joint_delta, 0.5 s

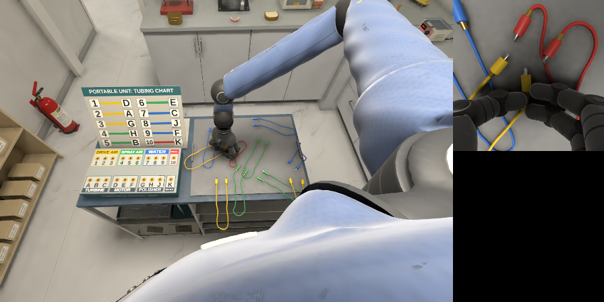R joints 82 42 -123 108 -55 -17 -65, 606 -253 16, -1 0 -100, -79 -61 0, 0, tips 0 -13 159, 15 11 160, -15 6 160. Torso joints 919. Base. Head -25 58. Camera 119 -37 899, 47 -22 -85, -43 -90 0

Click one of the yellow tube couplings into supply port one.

R515508506518483506510500t500504497i500495498m500497498 B500500500 E501500
